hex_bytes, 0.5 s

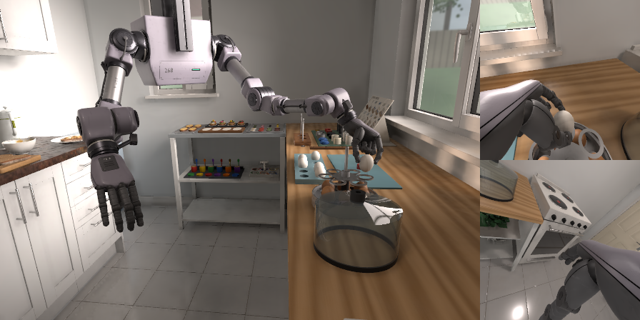R -267 290 616, 0 100 0, 60 0 -80, 96, tips 15 -12 123, 26 105 124, 5 106 125, -16 106 122, -40 102 103. L 391 268 905, -14 87 -48, -99 -15 2, 22, tips 15 -20 125, 23 -71 126, 5 -45 63, -12 -43 56, -28 -40 51. Base. Camera 1276, -1 27 96, 100 4 0

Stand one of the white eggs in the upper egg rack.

8008008008008008000008008008008008008008008008008008008008008008007497C396180181D807ED17FA81B8078007E680B800800800800800800800800800800800800
